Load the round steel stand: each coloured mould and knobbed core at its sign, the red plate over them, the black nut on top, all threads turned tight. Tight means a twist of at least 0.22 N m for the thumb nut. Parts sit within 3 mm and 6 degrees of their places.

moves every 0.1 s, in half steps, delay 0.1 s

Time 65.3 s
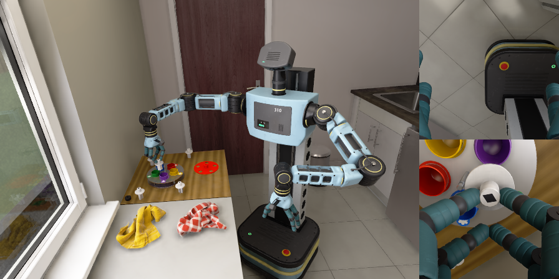C525 R414660555501600500431501428013t519486630i519515631m481507627r481493628e463605614 L558692462500600500424500566112t519566631i519434631m481434631r481566631e635637458

R473520513
R490512506501502504500
hold
hold
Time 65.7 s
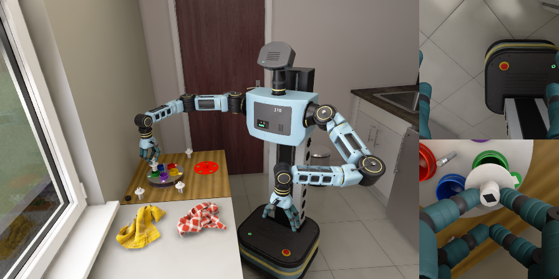C525 R410663556500600500429500430013t519486630i519515631m481507627r481493628e462606612 L558692462500600500424500566112t519566631i519434631m481434631r481566631e635637458

hold
R502514499
R501528497500498500500e498502494
R501540497e497500493
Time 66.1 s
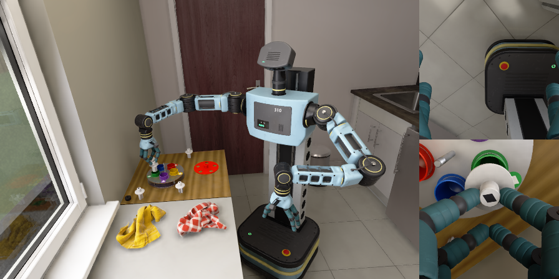C525 R410665556500600500429500430013t519486630i519515631m481507627r481493628e462606612 L558692462500600500424500566112t519566631i519434631m481434631r481566631e635637458

R502542499e499504492
R502538499
R503534501
R503526501
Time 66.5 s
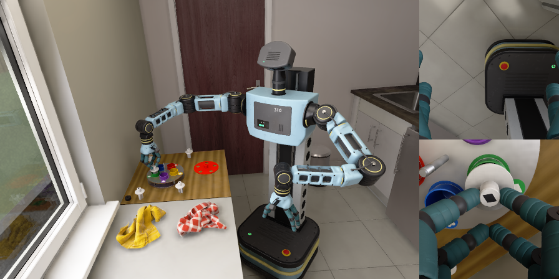C525 R410672556500600501430500429013t519486630i519515631m481507627r481493628e462607611 L558692462500600500424500566112t519566631i519434631m481434631r481566631e635637458

R503518501
hold
hold
hold
